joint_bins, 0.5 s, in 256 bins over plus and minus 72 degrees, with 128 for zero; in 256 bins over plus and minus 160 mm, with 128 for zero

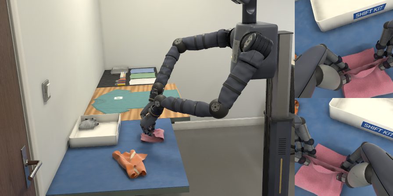R joints 84 23 -134 76 74 -14 82, 579 -92 60, -24 40 -88, 97 4 -25, 0, tips 15 35 125, 19 50 125, 5 50 126, -12 47 122, -28 49 109. L joints 31 8 -39 73 28 -62 46, 579 -3 60, -22 -43 -87, -97 -3 25, 0, tips 15 -37 125, 22 -52 126, 3 -50 127, -12 -47 122, -28 -49 109. Torso joints 822. Base. Camera 556 1844 748, 2 -97 -26, -100 0 -6

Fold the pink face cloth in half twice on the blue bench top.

110 123 151 96 181 111 60 1 128 128 128 128 128 128 128 128 128 128 128 128 128 128 128 141 119 130 94 138 136 115 0 128 128 128 128 128 128 128 128 128 128 128 128 128 128 128 128 128 128 128
